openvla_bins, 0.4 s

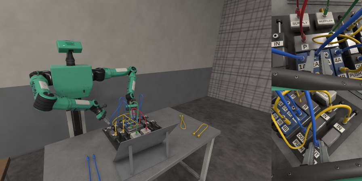R -238 283 1124, 62 76 20, -4 28 -96, 13. L -27 255 1219, 16 92 -36, -96 6 -26, 13. Base. Camera 706, 1 -96 -29

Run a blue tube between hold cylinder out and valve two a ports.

127 142 129 128 128 128 1 130 143 132 128 128 128 0 128 128 128
